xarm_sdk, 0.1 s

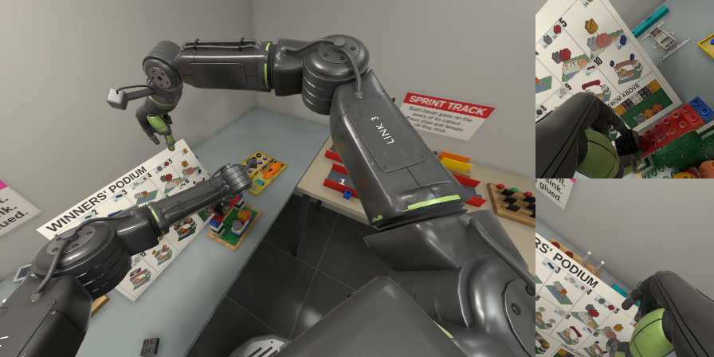R 622 -22 1128, 0 -1 -100, 86 51 -1, 26, tips 15 18 124, 15 75 125, 6 43 75, -10 41 66, -21 39 60. L 528 -105 896, -1 1 -100, -86 -52 0, 14, tips 15 -27 124, 15 -66 125, 7 -45 63, -10 -42 56, -22 -42 51. Base. Camera 96 -42 1434, 62 -36 -70, -50 -87 0
right.set_servo_cartesian([621.6, -22.3, 1128.4, -179.7, 0.7, 120.5])
right.set_gripper_position(230)
right.move_thumb(15.3, 18.4, 123.9)
right.move_index(15.1, 75.4, 125.1)
right.move_middle(6.0, 43.4, 74.7)
right.move_ring(-9.8, 40.6, 66.4)
right.move_little(-21.5, 39.1, 59.9)
left.set_servo_cartesian([528.2, -104.6, 895.7, 179.9, 0.4, -58.8])
left.set_gripper_position(125)
left.move_thumb(15.1, -26.7, 124.3)
left.move_index(15.1, -66.2, 125.3)
left.move_middle(6.7, -45.3, 62.6)
left.move_ring(-10.0, -42.0, 56.0)
left.move_little(-22.0, -42.0, 50.9)
base.move(0.0, 0.0, 0.0)

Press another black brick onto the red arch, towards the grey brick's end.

right.set_servo_cartesian([621.7, -22.3, 1128.3, -179.6, 0.9, 120.5])
right.set_gripper_position(231)
right.move_thumb(15.2, 18.3, 123.9)
right.move_index(15.0, 75.4, 125.1)
right.move_middle(5.9, 43.3, 74.7)
right.move_ring(-9.8, 40.4, 66.8)
right.move_little(-21.0, 39.4, 59.4)
left.set_servo_cartesian([529.7, -106.9, 887.4, 180.1, 1.2, -58.4])
left.set_gripper_position(1)
left.move_thumb(19.5, -64.2, 107.8)
left.move_index(22.1, -29.2, 107.5)
left.move_middle(6.7, -44.5, 63.1)
left.move_ring(-10.1, -42.2, 55.9)
left.move_little(-21.6, -42.0, 50.8)
